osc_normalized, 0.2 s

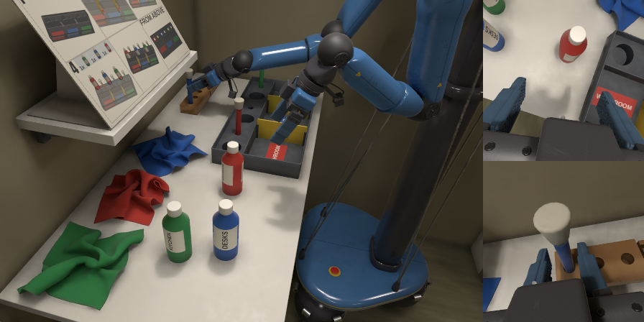R 729 -49 108, 85 0 -53, 0 -100 0, 36. L 358 336 234, 46 8 -88, 17 -99 0, 94. Base. Camera 275 1080 704, 18 -77 -62, -97 -25 3

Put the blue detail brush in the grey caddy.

[0.058, -0.004, -0.008, 0.000, 0.000, 0.000, 0.24, 0.000, 0.000, 0.000, 0.000, 0.000, 0.000, -1.00, 0.000, 0.000, 0.000]
